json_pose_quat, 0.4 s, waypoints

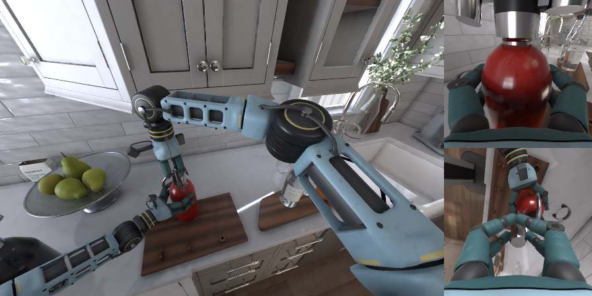R 498 41 324, 0 0 -100, 95 31 0, 0, tips 18 -8 126, 19 3 124, -19 20 131, -19 -19 130. L 545 31 163, 57 -82 0, -82 -57 0, 88, tips 19 50 132, 19 -55 131, -19 -58 131, -19 53 132. Base. Camera 139 -21 663, 77 -21 -60, -26 -97 0
{"right": {"position": [0.498, 0.041, 0.324], "rotation": [0.001, -0.586, -0.810, 0.001], "gripper": 0.000, "thumb": [0.018, -0.008, 0.126], "index": [0.019, 0.003, 0.124], "middle": [-0.019, 0.020, 0.131], "ring": [-0.019, -0.019, 0.130]}, "left": {"position": [0.545, 0.031, 0.163], "rotation": [0.328, 0.626, -0.325, 0.628], "gripper": 0.088, "thumb": [0.019, 0.050, 0.132], "index": [0.019, -0.055, 0.131], "middle": [-0.019, -0.058, 0.131], "ring": [-0.019, 0.053, 0.132]}, "base": [0.000, 0.000, 0.000]}

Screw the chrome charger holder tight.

{"right": {"position": [0.504, 0.043, 0.325], "rotation": [0.001, -0.693, -0.721, 0.001], "gripper": 0.021, "thumb": [0.018, -0.018, 0.131], "index": [0.019, 0.019, 0.131], "middle": [-0.019, 0.017, 0.132], "ring": [-0.019, -0.017, 0.131]}, "left": {"rotation": [0.327, 0.626, -0.326, 0.628], "gripper": 0.074, "thumb": [0.019, 0.019, 0.130], "index": [0.021, -0.009, 0.126], "middle": [-0.017, -0.015, 0.130], "ring": [-0.017, 0.013, 0.129]}}
